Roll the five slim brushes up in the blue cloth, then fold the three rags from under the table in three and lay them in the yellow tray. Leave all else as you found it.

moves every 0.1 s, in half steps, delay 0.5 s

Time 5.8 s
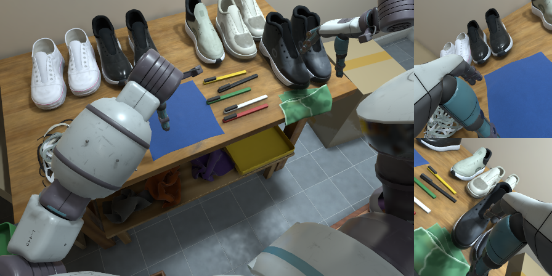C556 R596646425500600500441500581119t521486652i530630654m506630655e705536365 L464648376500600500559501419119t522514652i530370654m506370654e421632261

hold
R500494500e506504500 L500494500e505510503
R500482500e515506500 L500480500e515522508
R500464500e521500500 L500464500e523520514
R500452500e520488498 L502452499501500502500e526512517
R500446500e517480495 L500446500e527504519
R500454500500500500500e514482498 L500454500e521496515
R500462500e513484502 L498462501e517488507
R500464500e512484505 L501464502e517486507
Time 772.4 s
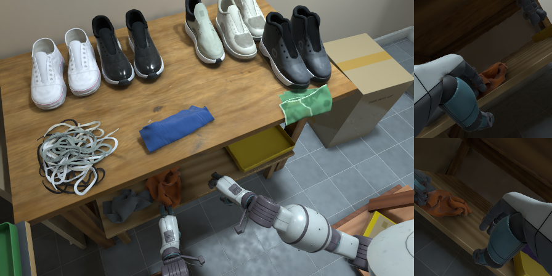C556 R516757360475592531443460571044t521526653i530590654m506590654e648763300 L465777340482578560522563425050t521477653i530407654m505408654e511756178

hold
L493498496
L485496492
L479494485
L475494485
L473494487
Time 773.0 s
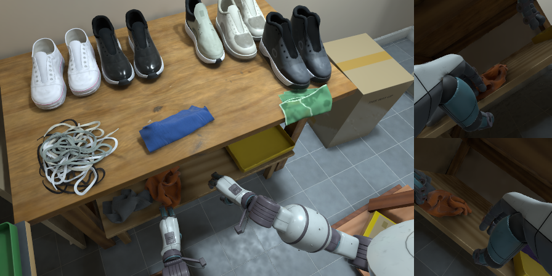C556 R516757360475592531443460571044t521526653i530590654m506590654e648763300 L466775338482578560522563426050t521477653i530407654m505407654e512755176

L478496490
L488498493
hold
L500500500
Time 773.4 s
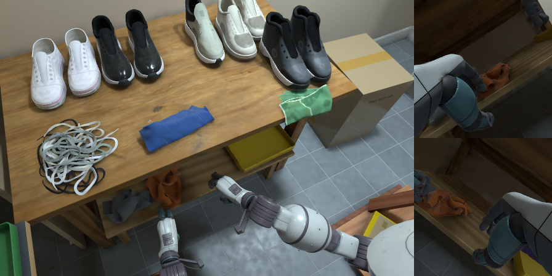C556 R516757360475592531443460571044t521526653i530590654m506590654e648763300 L463774336482578560522563425050t521477653i530407654m505407654e510753174

hold
hold
Lt500504501i499495501m500505498
Lt500515502i497483502m501521485
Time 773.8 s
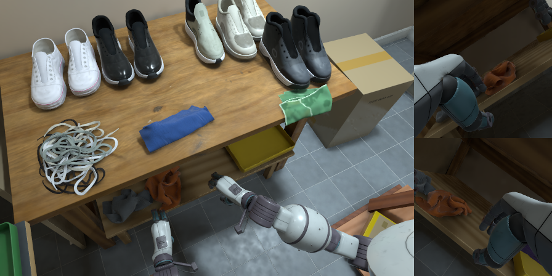C556 R516757360475592531443460571044t521526653i530590654m506590654e648763300 L459773334482578560522563426050t521477653i530407654m505407654e505751172

Lt500526501i494472500m502536461
Lt500529498i493473497m502530450
Lt500522496i495481496m502515458
Lm501503482
Lt500505499m501501492
Lm500500496
hold
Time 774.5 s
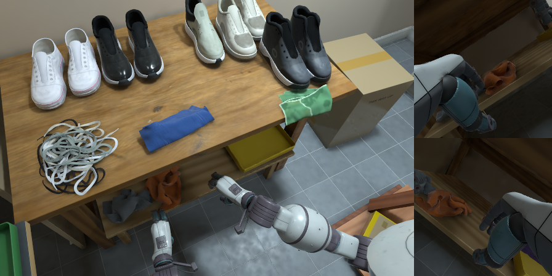C556 R516757360475592531443460571044t521526653i530590654m506590654e648763300 L459773334482578560522563426062t521492655i527389656m507431636e505751172

hold
hold
hold
hold
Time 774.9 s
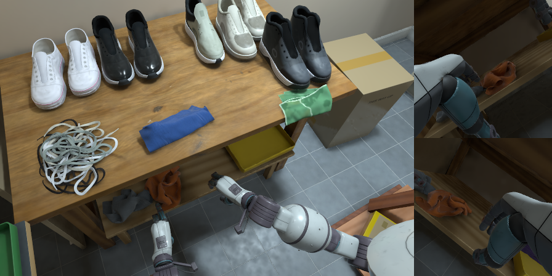C556 R516757360475592531443460571044t521526653i530590654m506590654e648763300 L459773334482578560522563426086t521514652i522370653m509446596e505751172

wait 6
Lt500496501i500503501
L502498499t501491501i500511502
L502496499t501489501i500514502
L502498499502500499500t500489501i500514501
L502500499502498501500t500489500i500511500
L504504501502498501500t500489500i500510500
L505504503502498501500t500489500i500510500
L503504503504498501500t500489500i500511500
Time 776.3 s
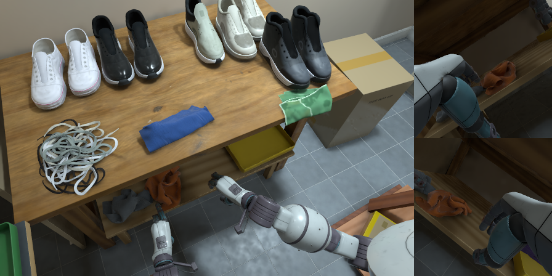C556 R516757360475592531443460571044t521526653i530590654m506590654e648763300 L459773334482578560522563426079t521510653i522375654m508445593e505751172

L503504503504498501500t500489500i500511500
L505508503504496501500t500490500i500505500
L507508502504496501500t500492500i500505500
L505508503505496503500t499500500m500500499
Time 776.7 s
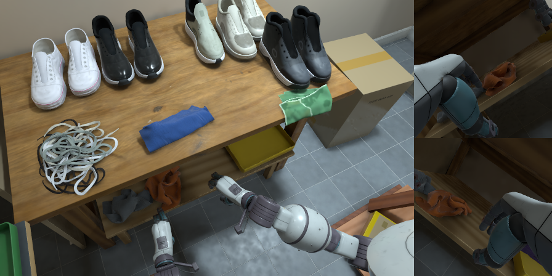C556 R516757360475592531443460571044t521526653i530590654m506590654e648763300 L460773334481577561523564427056t522495653i522392655m508445593e507752172

L505508503505496503500t500496499i501509499m500500497
L505510503505496503500t500499500i500501500m501500500
L505508503507496502500i500502500m500500501
L505510503507496502500t500499500i499497500
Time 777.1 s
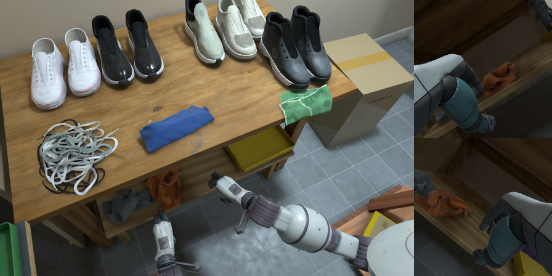C556 R516757360475592531443460571044t521526653i530590654m506590654e648763300 L461775335479575563524567429036t522481653i522404655m508446593e513754174

L505510503505496503500t500499500
L505508503505496503500
L505506503505496503500
L505508503505498503500
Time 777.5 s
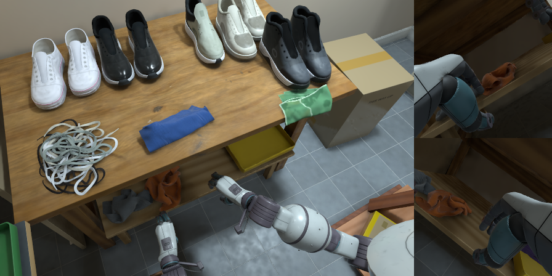C556 R516757360475592531443460571044t521526653i530590654m506590654e648763300 L461776336476572565525570433030t521478653i522409654m509446592e519757175

L505508503507498502500
L504508505505496503500
L504508505504496501500
L502506506504496501500
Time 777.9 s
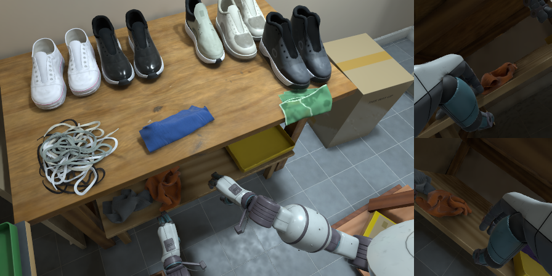C556 R516757360475592531443460571044t521526653i530590654m506590654e648763300 L462778336473568568525573436030t521477653i522407654m508446593e525759177

L502506506505498503500
L502504506503498503500
L500502506502498501500
L501500504502498501500
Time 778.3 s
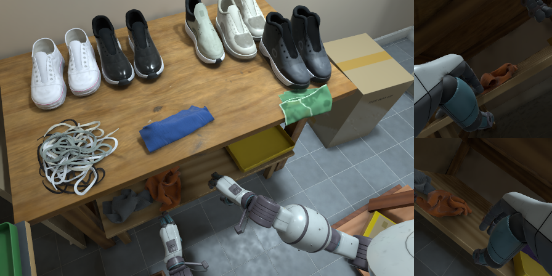C556 R516757360475592531443460571044t521526653i530590654m506590654e648763300 L463779337471566570525575439030t521477653i522407654m508446593e528760178

L501500504502498501500
L501502502
hold
hold
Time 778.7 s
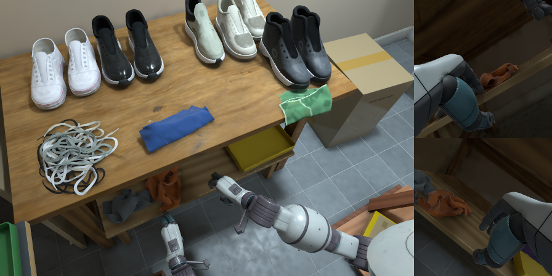C556 R516757360475592531443460571044t521526653i530590654m506590654e648763300 L463780338468563571525578442030t521477653i522407654m508446593e531761180

hold
L498502507502500501500
L494504514504500501500
L491506519507500502500
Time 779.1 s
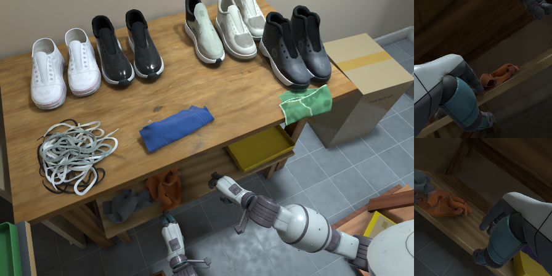C556 R516757360475592531443460571044t521526653i530590654m506590654e648763300 L464780339467562571526579444030t521477653i522407654m508446593e533762181

L491504519507500504500
L493504517507500504500
L492504515507500504500
L494504514507500504500
L495502512505500503500
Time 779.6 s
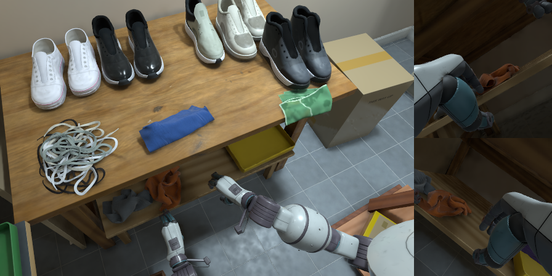C556 R516757360475592531443460571044t521526653i530590654m506590654e648763300 L463781341467560573525580446030t521477653i522407654m508446593e532762184

hold
hold
hold
L499502502507500504500
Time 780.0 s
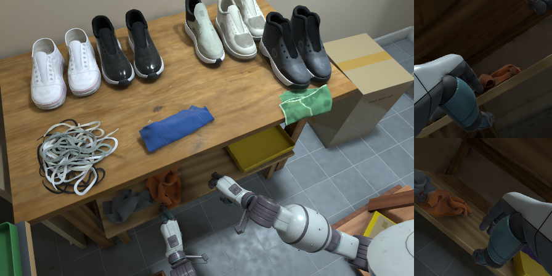C556 R516757360475592531443460571044t521526653i530590654m506590654e648763300 L461781344465555576523583450030t521477653i522407654m508446593e530763186

L499506502514500506500
L499510504521500508500
L498508507524500512500
L498510507525500513500
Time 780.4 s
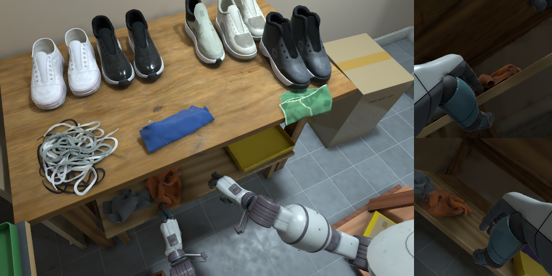C556 R516757360475592531443460571044t521526653i530590654m506590654e648763300 L460782346465553577522585452030t521477653i522407654m508446593e529763188

L498510507524500512500
L498508509524500512500
L497506509522500510500
L496506507517500507500
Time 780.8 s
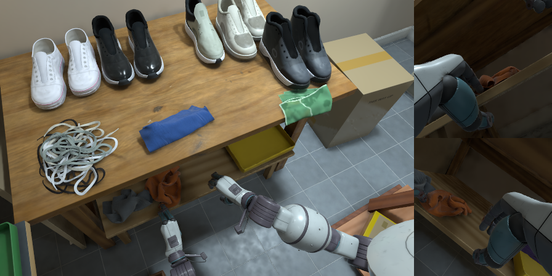C556 R516757360475592531443460571044t521526653i530590654m506590654e648763300 L460782347462542583518591462030t521477653i522407654m508446593e528764190

L497504505510500505500
L499502504
hold
hold
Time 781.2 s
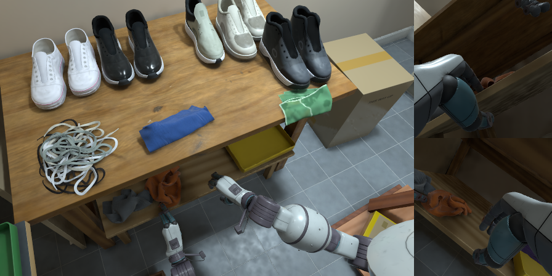C556 R516757360475592531443460571044t521526653i530590654m506590654e648763300 L460783349459523589509597479030t521477653i522407654m508446593e525765197

hold
L503498495495500497500
L507494489490500495500
L512490484483500491500
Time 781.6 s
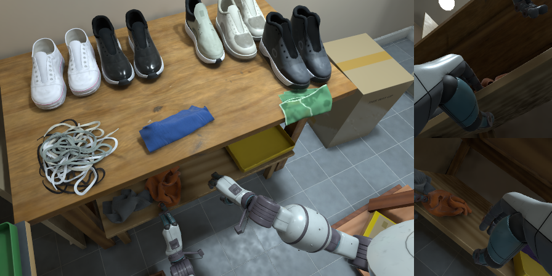C556 R516757360475592531443460571044t521526653i530590654m506590654e648763300 L459783350459515590506599486030t521477653i522407654m508446593e525765200

L513488481478500490500
L516488483478500490500
L519486486478500488500
L523482493476500488500
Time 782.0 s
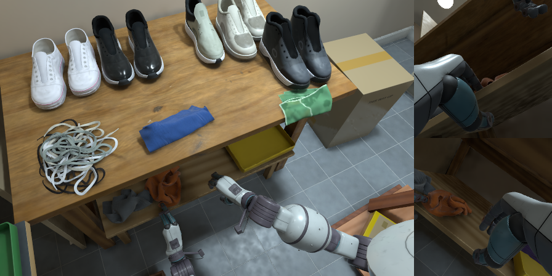C556 R516757360475592531443460571044t521526653i530590654m506590654e648763300 L459784349459518589508598483030t521477653i522407654m508446593e525765199

L525480499476500488500
L524478503478500490500
L525478507478500490500
L522482512483500491500
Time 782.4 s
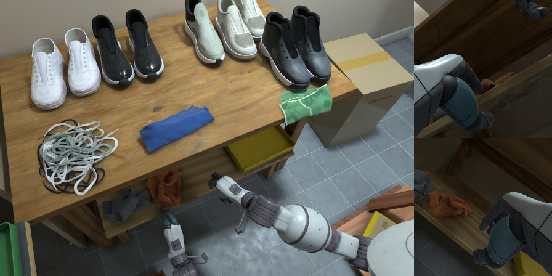C556 R516757360475592531443460571044t521526653i530590654m506590654e648763300 L462782346461535585515594468030t521477653i522407654m508446593e529764190

L520486517488500493500
L516492526493500496500
L513494530496500499500
L511504528498500499500
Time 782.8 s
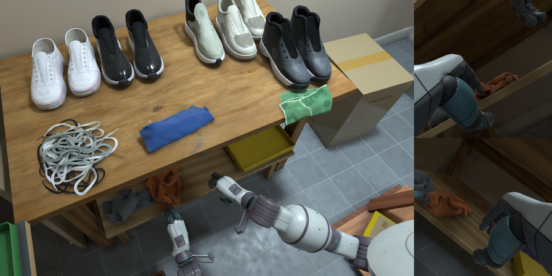C556 R516757360475592531443460571044t521526653i530590654m506590654e648763300 L468778345464552578522585453030t521477653i522407654m508446593e535764186

L509512522498500499500
L505514515
L500514508
L499514502
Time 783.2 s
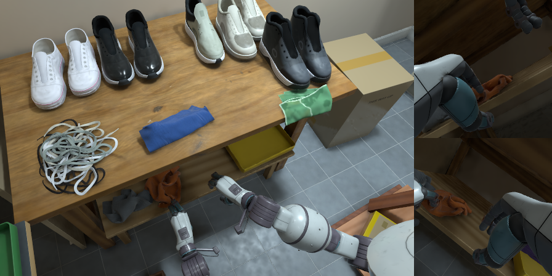C556 R516757360475592531443460571044t521526653i530590654m506590654e648763300 L472776350467560572525580445030t521477653i522407654m508446593e542766192

L498514501
L500512500
L500508500
hold
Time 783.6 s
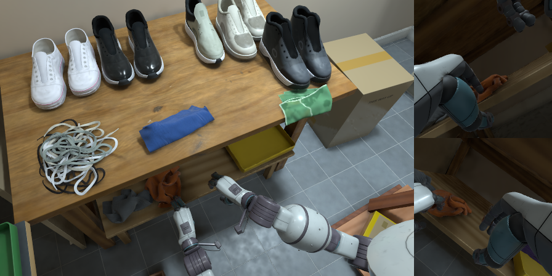C556 R516757360475592531443460571044t521526653i530590654m506590654e648763300 L473779353467561572526579444030t521477653i522407654m508446593e543767196

hold
hold
L501500498498500501500t500497500i500503500
L502496493498500499500t500493500i501506500
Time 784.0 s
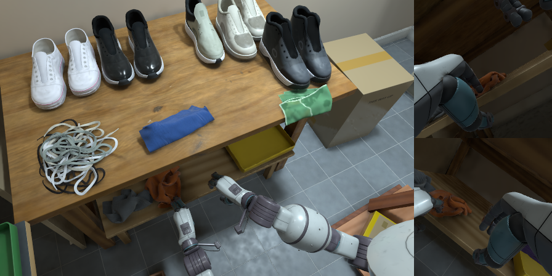C556 R516757360475592531443460571044t521526653i530590654m506590654e648763300 L473781354467561572526579444030t521477653i522407654m508446593e543767196

L502494493498500499500t500490500i501509500
L503494495498500499500t500490500i501511500
L503494495498500499500t500499500i500503500
L503496495496500499500
L503496495496500499500t500499500i500499500
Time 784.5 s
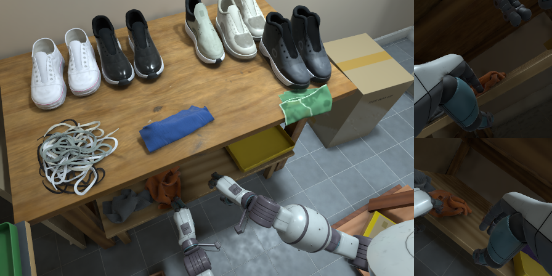C556 R516757360475592531443460571044t521526653i530590654m506590654e648763300 L473781353467562571526579444029t522476653i522408654m508446593e543767195

L503494495498500499500
L503494495498500499500t500496500
L503494495498500499500i500504499
L502496493498500499500t500493498i501510498m500500497
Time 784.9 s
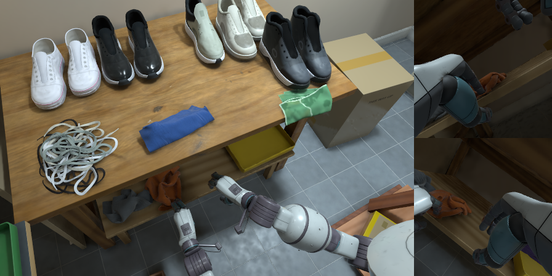C556 R516757360475592531443460571044t521526653i530590654m506590654e648763300 L474780352468564570527577442018t521469653i522414655m508446593e544766194

L504498493498500499500t500499500i500503500m500500501
L503500495498500499500i500502501m500500501
Lt500501500i500499500
Lt500493499i501507499m500500497
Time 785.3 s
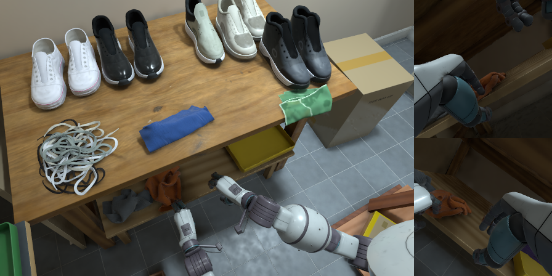C556 R516757360475592531443460571044t521526653i530590654m506590654e648763300 L475779350468566568527576440015t522465653i523414655m508446593e545766194

Lt500501500i500501500m500500501
Lt500497500i500504500m500500499
Lt500504501i500499501m500500502
hold
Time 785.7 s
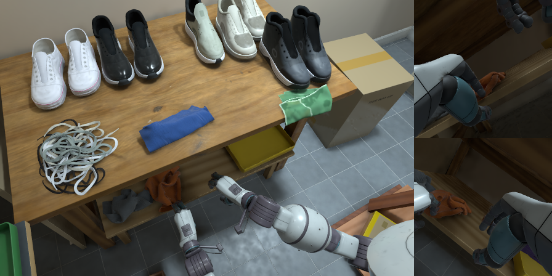C556 R516757360475592531443460571044t521526653i530590654m506590654e648763300 L475779349469567567528574439011t522464653i523419655m508446593e546766193

L500498500i500498500m500500501
L500492500495500497500
L500484500493500496500
L499478502490500495500e508504519
L496478507488500493500e506504527
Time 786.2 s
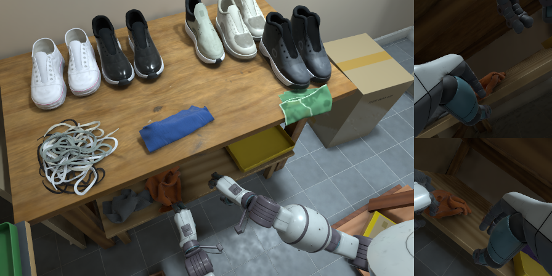C556 R516757360475592531443460571044t521526653i530590654m506590654e648763300 L475778349469567567528574439008t522462653i523420655m509446592e546766193

L491484513488500493500e498506534
L490492516488500495500
L493504512491500497500i500501500
L497508509495500497500e481500508
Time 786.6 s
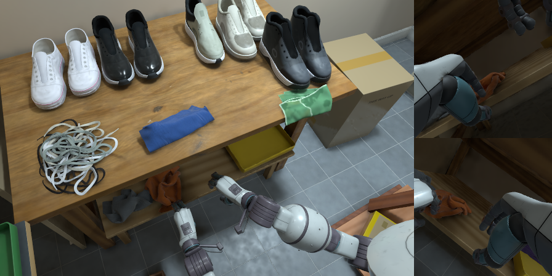C556 R516757360475592531443460571044t521526653i530590654m506590654e648763300 L475776349470570565529572437011t522464653i523419655m509446593e546766194

L499516504e477498494
L498516501e483498491
L500514500
L500508500
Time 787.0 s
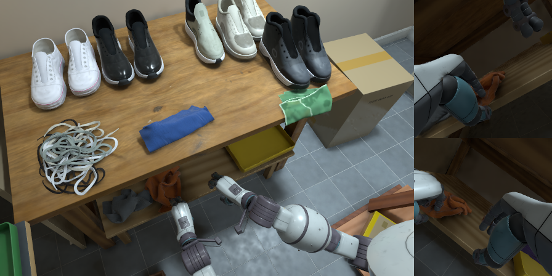C556 R516757360475592531443460571044t521526653i530590654m506590654e648763300 L474774352473577558532564430011t522464653i523419655m509446593e546768201

hold
L500502500
hold
L500502500
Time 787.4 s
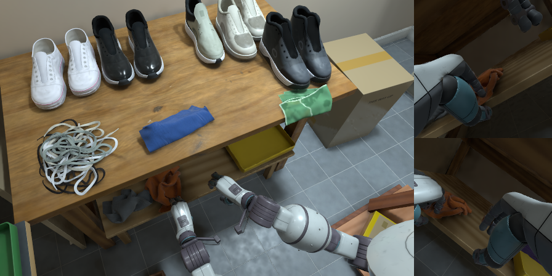C556 R516757360475592531443460571044t521526653i530590654m506590654e648763300 L473777352474578557533563430011t522464653i523420655m509446593e543767200

hold
Li499500500
L500502500
L501502498501500502500
L501504496503500503500
L503504495507500502500
L504504493507500502500
L504504493507500504500i500502500
L504504493509500503500i500503500
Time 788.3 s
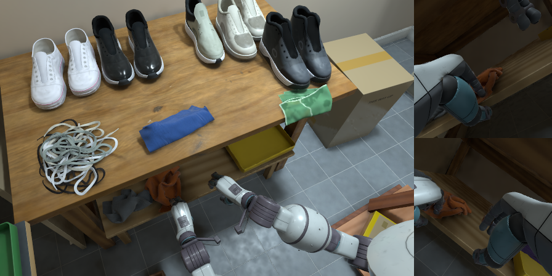C556 R516757360475592531443460571044t521526653i530590654m506590654e648763300 L474778352473577558532564430011t522464653i523419655m509446593e543767200

L504504493509500503500
L504504493509500503500i500504499
L502504493507500504500
L503504495507500504500i500504499
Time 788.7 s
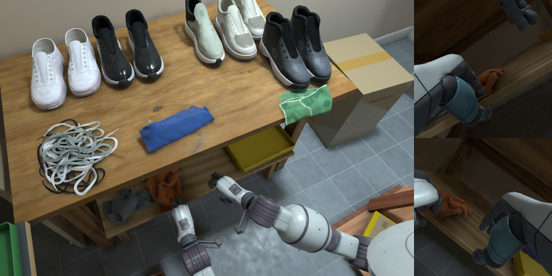C556 R516757360475592531443460571044t521526653i530590654m506590654e648763300 L474778351472574561531568433012t522464653i523418655m509446593e544767197

hold
hold
Li500504499
hold
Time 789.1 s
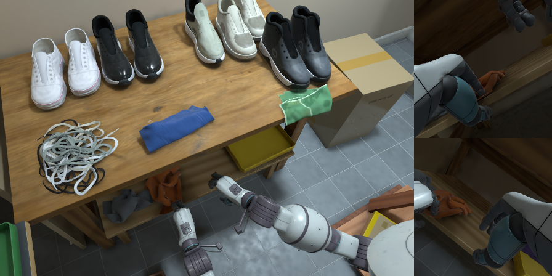C556 R516757360475592531443460571044t521526653i530590654m506590654e648763300 L475779350470569566529572437011t522464653i523418655m509446593e545766194

Lt500496500i500502499
L499498502i500501500
L499498502501500502500t500496500
L499496502502500501500t500496500i500501500
L501496502504500501500t500496500i500499500
L501494502505500503500t500496500
L499494502t500496500
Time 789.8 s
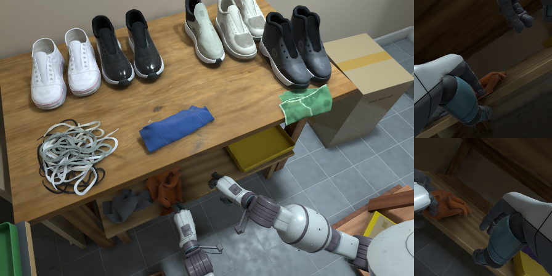C556 R516757360475592531443460571044t521526653i530590654m506590654e648763300 L475779349469567567528574439009t522462653i523419655m509446593e545766193

L499492502t500496500
L499492502t499496500
L500494500t499496500
L500496500t500496500
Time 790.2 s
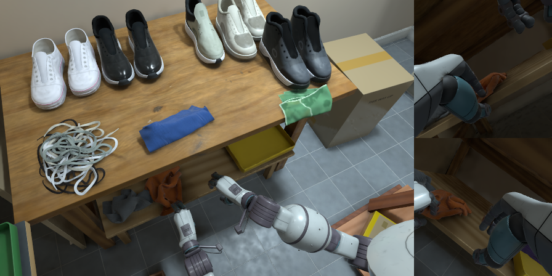C556 R516757360475592531443460571044t521526653i530590654m506590654e648763300 L475778350468566569528576441005t522458653i523420655m509446593e545766193

L500498500t500496500
Lt500496500
Lt500496500
Lt500498499i500503499
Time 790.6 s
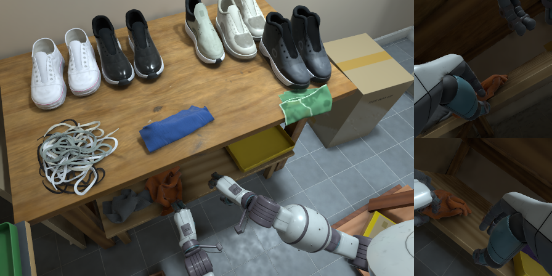C556 R516757360475592531443460571044t521526653i530590654m506590654e648763300 L475777350468564569527577442000t522453653i523419655m509446593e545766193

Lt501495498i501507498m500500498
Lm500500496
Lt500496498i501505499
Lt500496498i501504499m500500496
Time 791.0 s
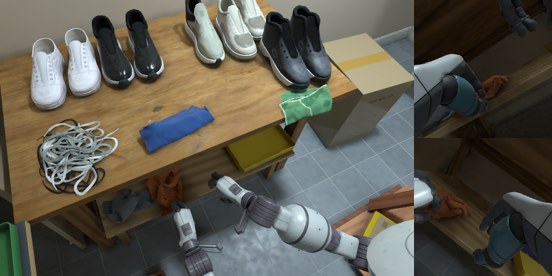C556 R516757360475592531443460571044t521526653i530590654m506590654e648763300 L475776350468564569527577442000t521448653i523419655m509446593e545766193

Lt500495498i501505499m500500496
R504500501 L500492500t500494498i500506499m500500496
R506498500 L499480502m500500496
R513496500500498500500 L500468506498500499500t501493498i501507498m500500496
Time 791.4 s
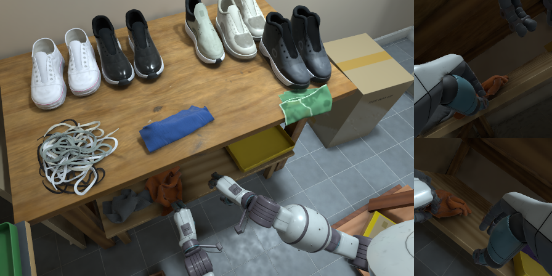C556 R516757360475592531443460571044t521526653i530590654m506590654e648763300 L475776350468564569527577442000t522444652i524424654m509446591e545766193

R515496500 L500458508495500497500t501492497i501508497m500500496
R517498501500498500500 L500452508495500497500t501491497i502509497m500499497
R517498501500498500500 L498450509495500497500m500499497
R519498501500498500500 L500452506495500497500t501491497
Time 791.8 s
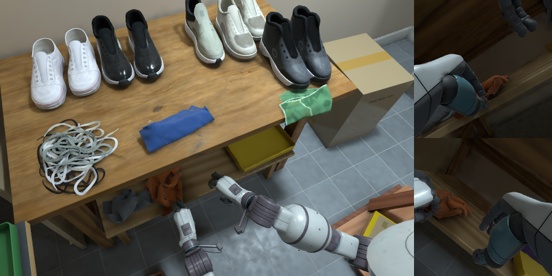C556 R516757360475592531443460571044t521526653i530590654m506590654e649763300 L474775350468564569527577442000t522444652i524425654m509446586e545766193

R518496499500498500500 L502452506493500498500
R518496499500498500500 L501450504493500496500m500500499e484502517
R517498501500498500500 L501450504493500496500e468500512
R518498503500496500500 L501452504493500496500i501510497e456498507
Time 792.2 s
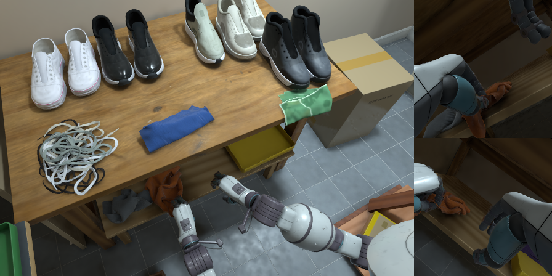C556 R519756361474592531442460571044t521526653i530590654m506590654e652763300 L475767352469567568528575440000t522443651i524425654m509445581e545767196

R517496501 L501452504493500498500e448496507
R519496501 L502450506493500498500e439494506
R519498501500498500500 L501452504493500496500e433492507
R517496501 L501450504493502496500e442492515
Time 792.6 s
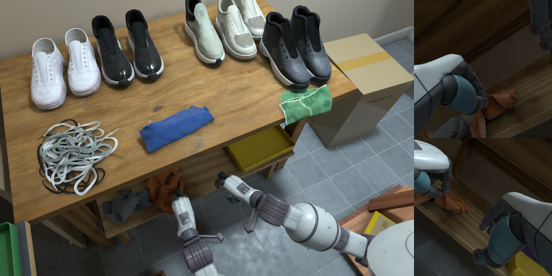C556 R523756360474592531440460570044t521526653i530590654m506590654e657762300 L475756353470571564530570436000t522442652i525425654m509444579e541767201

R517496501500498500500 L501452504493502496500e457494523
R515498500500498500500 L501458504495500497500e473496527
R511500501500498500500 L501472502495500497500
R506500500 L501484502
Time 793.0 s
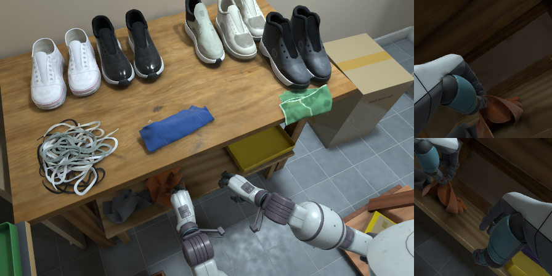C556 R527755360473592530439460569044t521526653i530590654m506590654e661762301 L475747353472574560531567432000t522442652i524425654m509444579e533767202

hold
hold
hold
hold
